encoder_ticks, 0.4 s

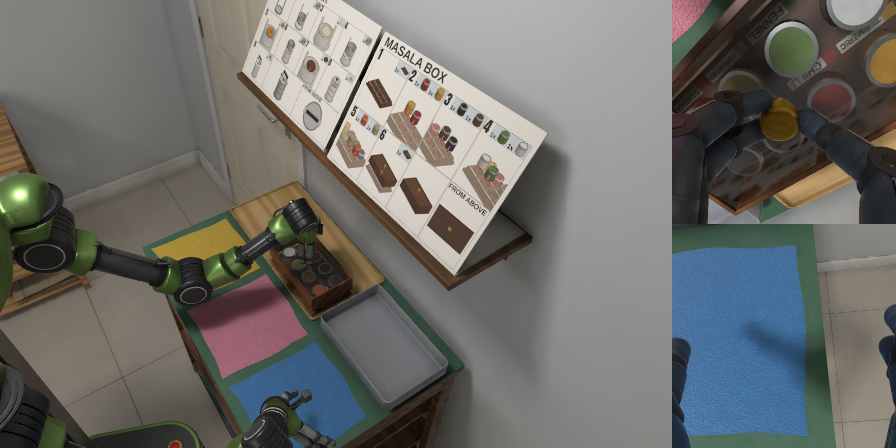R joints 7 18 116 57 -113 82, 598 -162 133, 53 21 -82, 37 -93 0, 126, tips 0 -75 146, 12 74 147, -12 74 147. L joints 7 40 83 -32 -99 -132, 682 343 108, -2 -4 -100, 40 92 -4, 15, tips 0 16 144, 12 -16 146, -12 -17 146. Torso joints 509. Base. Camera 554 -700 1343, 14 68 -72, 98 -20 0
2132,2255,3368,2699,767,2980,126,0,-75,146,12,74,147,-12,74,147,2122,2498,2988,1680,917,546,15,0,16,144,12,-16,146,-12,-17,146,509,0,0,2048

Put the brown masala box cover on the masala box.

2132,2255,3368,2699,767,2979,126,0,-75,146,12,74,147,-12,74,147,2123,2494,2985,1681,924,550,0,0,-6,134,12,4,137,-12,4,137,509,0,0,2048
